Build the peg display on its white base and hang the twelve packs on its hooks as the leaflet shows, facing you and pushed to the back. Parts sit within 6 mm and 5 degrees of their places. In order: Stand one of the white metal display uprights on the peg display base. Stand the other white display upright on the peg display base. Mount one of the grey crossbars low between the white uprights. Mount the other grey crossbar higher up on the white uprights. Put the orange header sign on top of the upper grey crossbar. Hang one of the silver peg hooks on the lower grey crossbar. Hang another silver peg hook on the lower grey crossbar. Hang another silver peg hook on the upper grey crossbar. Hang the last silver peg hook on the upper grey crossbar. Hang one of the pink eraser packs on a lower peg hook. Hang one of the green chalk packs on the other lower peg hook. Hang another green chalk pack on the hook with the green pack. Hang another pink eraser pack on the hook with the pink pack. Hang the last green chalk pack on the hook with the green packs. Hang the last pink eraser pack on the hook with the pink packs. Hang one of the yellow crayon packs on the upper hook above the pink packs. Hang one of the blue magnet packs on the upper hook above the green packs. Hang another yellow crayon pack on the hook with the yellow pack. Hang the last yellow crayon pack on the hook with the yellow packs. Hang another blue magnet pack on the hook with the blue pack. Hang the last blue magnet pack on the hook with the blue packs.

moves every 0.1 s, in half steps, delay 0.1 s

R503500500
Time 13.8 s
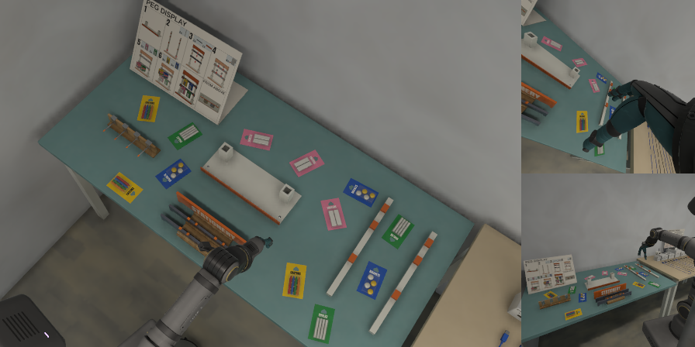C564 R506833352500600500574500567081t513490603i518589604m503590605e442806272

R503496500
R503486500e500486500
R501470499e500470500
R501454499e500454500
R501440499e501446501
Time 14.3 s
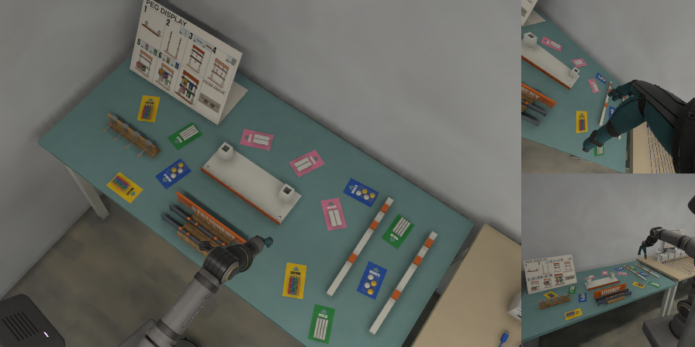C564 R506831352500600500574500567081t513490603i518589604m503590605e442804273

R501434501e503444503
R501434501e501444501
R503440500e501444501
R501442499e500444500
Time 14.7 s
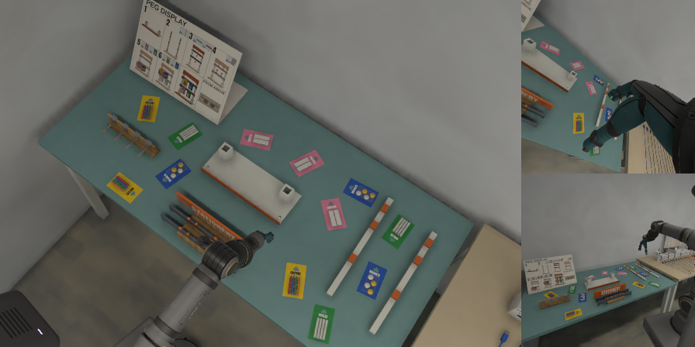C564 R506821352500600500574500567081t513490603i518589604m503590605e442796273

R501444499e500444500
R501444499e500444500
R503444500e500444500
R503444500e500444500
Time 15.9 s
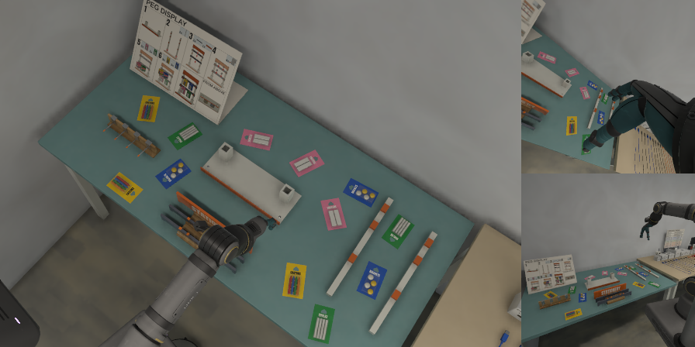C564 R506797352500600500574500567081t513490603i518589604m503590605e442770272

hold
hold
B503500501
B512501505
R503500500 B525503510
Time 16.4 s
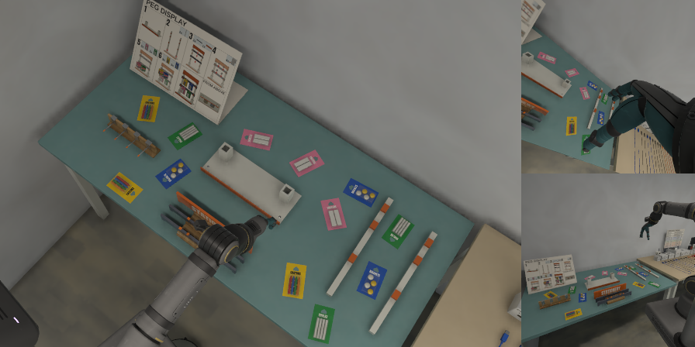C564 R506797352500600500574500567081t513490603i518589604m503590605e442770273

B538505516
B549506520
B558507524
B564508526
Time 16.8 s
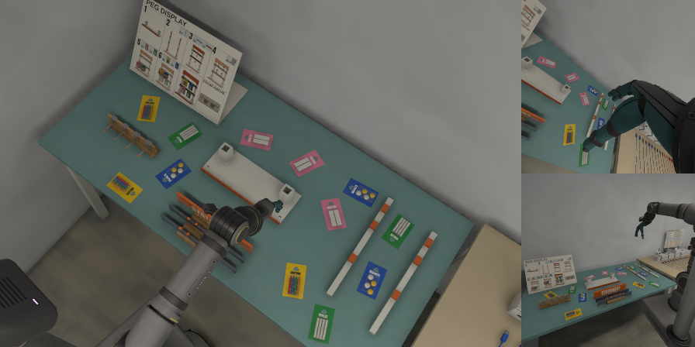C564 R510797363500600500572500569081t513490603i518589604m503590605e451770283

B568508528
B570509529
B570509529
B566508527
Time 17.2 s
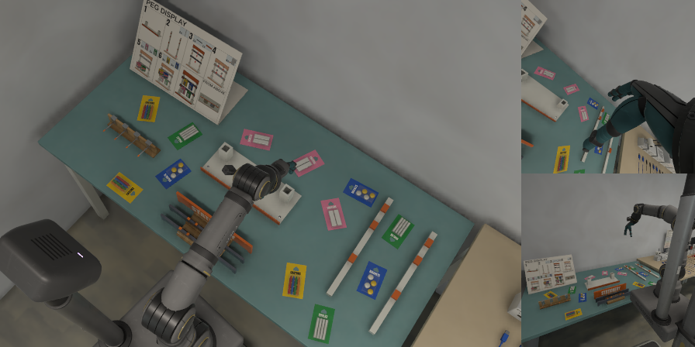C564 R520797391500600500566500575081t513490603i518589604m503590605e466770305

B559507524
B550506521
B540505517
B528503512
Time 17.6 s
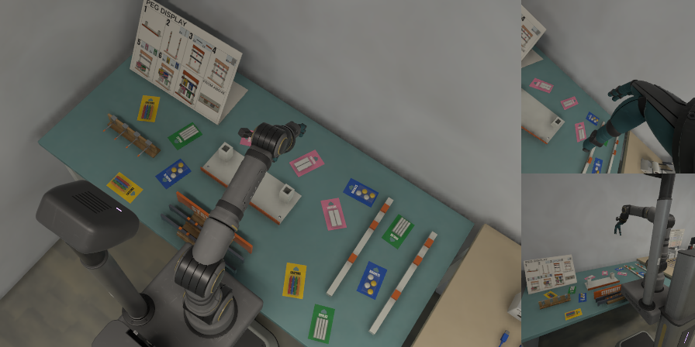C564 R527797416500600500561500579081t513490603i518589604m503590605e479770326

B515501506
hold
hold
hold
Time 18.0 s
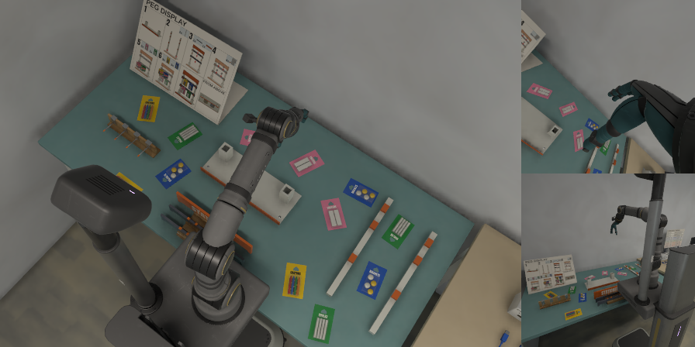C564 R529797424500600500559500581081t513490603i518589604m503590605e483770333

hold
hold
hold
hold
